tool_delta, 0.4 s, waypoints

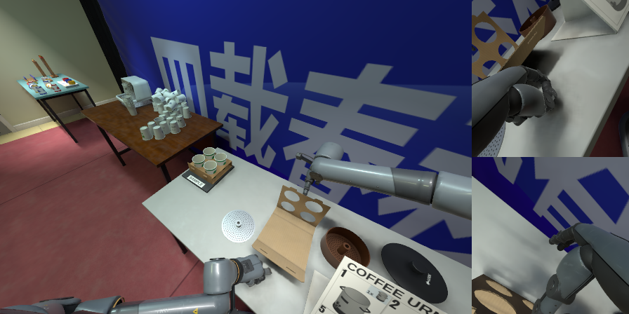R 321 559 447, -19 95 -26, 53 32 78, 96, tips 14 -29 114, 29 106 123, 6 107 124, -13 40 67. L 62 702 145, 5 100 2, -91 5 -42, 0, tips 35 -77 95, 30 -111 120, 6 -40 65, -13 -38 60. Base. Camera 709, 0 65 76, 100 0 0

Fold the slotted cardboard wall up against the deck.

R499447574502499500496t504530512i500499500m500499500r500500501 L499499501499500500500t499500500i500501500m500500500r500500499
